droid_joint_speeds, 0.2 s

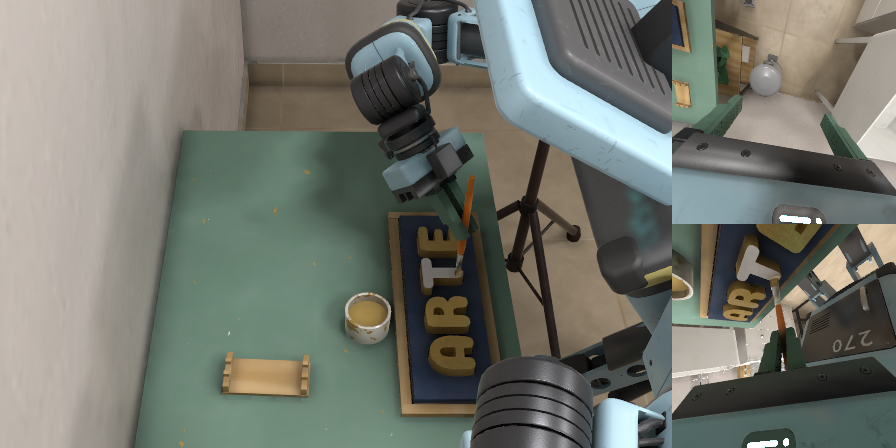R joints 103 40 -62 124 -58 82 129, 321 -63 130, -51 51 -69, -72 -70 1, 9. L joints 35 123 19 94 125 -105 14, 395 477 330, 0 0 -100, 0 100 0, 110. Torso joints 299. Base. Camera 525 749 1016, -3 -68 -73, -100 2 2

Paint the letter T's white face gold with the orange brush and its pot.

[0.00, -0.01, -0.01, -0.01, -0.01, 0.00, 0.00, 1.00, 0.00, 0.00, 0.00, 0.00, 0.00, 0.00, 0.00, 0.00, 0.000, 0.000, 0.000, 0.00]
